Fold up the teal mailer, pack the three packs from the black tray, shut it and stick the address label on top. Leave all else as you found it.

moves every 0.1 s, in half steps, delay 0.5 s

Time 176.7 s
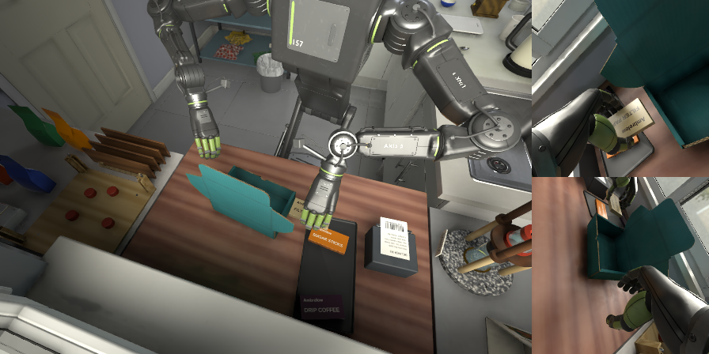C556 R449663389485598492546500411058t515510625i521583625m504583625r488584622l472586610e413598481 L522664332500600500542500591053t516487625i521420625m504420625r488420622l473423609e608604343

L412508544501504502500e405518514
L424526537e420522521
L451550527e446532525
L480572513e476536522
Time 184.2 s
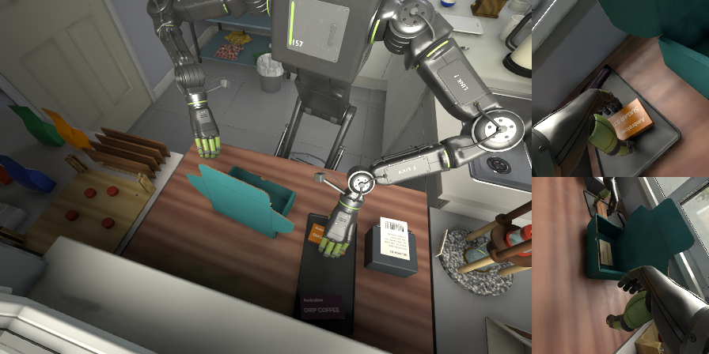C556 R449663389484598492546500411058t515510625i521583625m504583625r488584622l472586610e413598481 L543689319500600500542500591070t515495625i521410625m504411625r488410622l473409609e622607351

Lt500497500i500505500m500505500r500505500l499499499
Lt500497500i500505500m500505500r500505500l499497498
Lt500497500i500505500m500505500r500505500l499496498
Lt500496500i500505500m500505500r500505500l499492498
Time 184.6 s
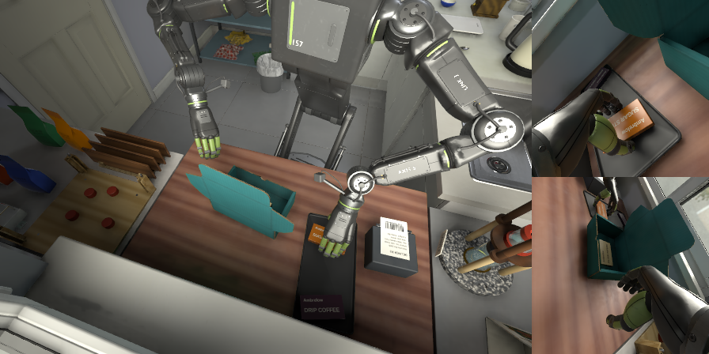C556 R449663389484598492546500411058t515510625i521583625m504583625r488584622l472586610e413598481 L543689319500600500542500591064t515493625i521414625m504414625r488414622l474416610e622607351

Lt500501500i501500500m500501500r500505500
Lt500495500i500501500
Lt500489499i500504499m500501499r500501500
L501494502t501486499i500506499m500503499r500502499
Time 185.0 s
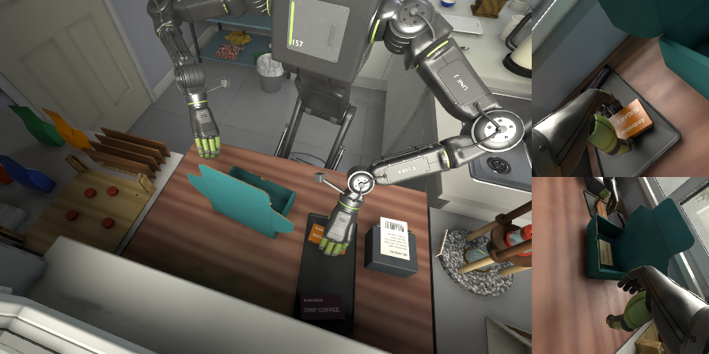C556 R449663389484598492546500411058t515510625i521583625m504583625r488584622l472586610e413598481 L543689319500600500542500591056t515491625i521420626m504420626r488420622l474418611e622607351

L501474502t500487499r500503499
L500448500t500487499i500508500m500505500
L500426500
L496414505
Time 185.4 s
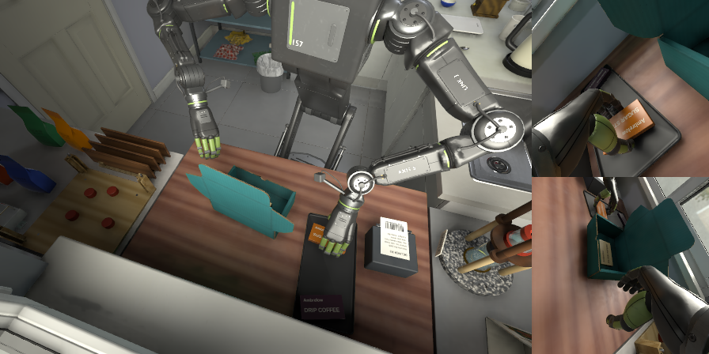C556 R449663389484598492546500411058t515510625i521583625m504583625r488584622l472586610e413598481 L543689319500600500542500591055t515490625i521421625m504421625r487423622l473410609e622607351

L479416516m500504499
L457428530500502500500e479482482
L434454546500504500500e451500472
L418480554500504500500e428520469
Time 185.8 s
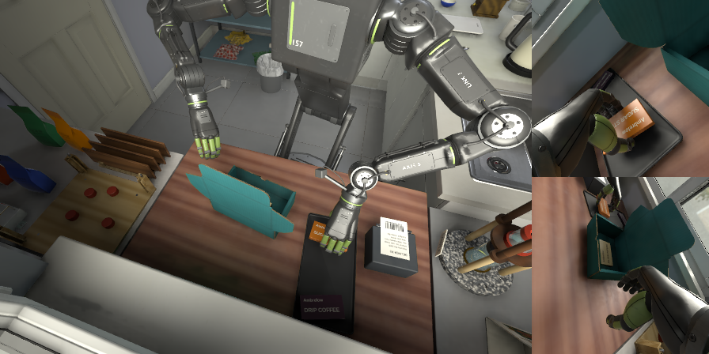C556 R449663389485598492546500411058t515510625i521583625m504583625r488584622l472586610e413598481 L543680319500600500542500591053t516490625i521421626m504422626r487423621l473410609e625603351

L410494556e410530470
L405496552500502500500
L403496549500502500500
L403498549500502500500
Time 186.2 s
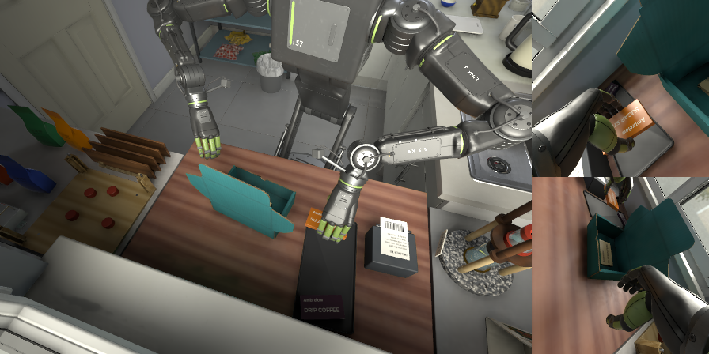C556 R450663389484598492546500411058t515510625i521583625m504583625r488584622l472586610e413598481 L532665326500600500544500590053t516490625i521422626m504422625r487423621l472410609e621599347

L405498548e392520495
L404498546e392516502
L406502545500502500500t499486499e397516511
L414512543e405518518
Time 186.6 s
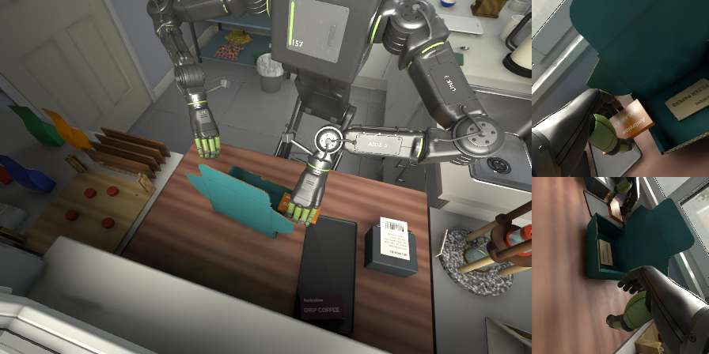C556 R449663389485598492546500411058t515510625i521583625m504583625r488584622l472586610e413598481 L514664336500600500545500589053t516490625i521422626m504422625r487423621l472410609e600606342

L443540529e439528522
L474568514e471536523
L494574506e493536520
L504566503e498530517
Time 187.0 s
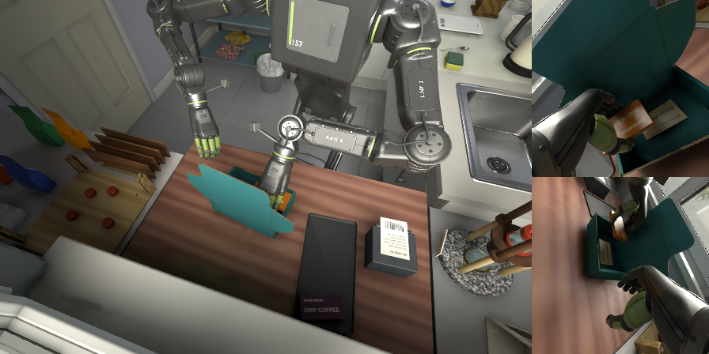C556 R449663389485598492546500411058t515510625i521583625m504583625r488584622l472586610e413598481 L490665347501600500546499589053t515490625i521422626m504422625r487423621l473410609e577611342

L504548503e500520512
L503530501
L502512499
hold
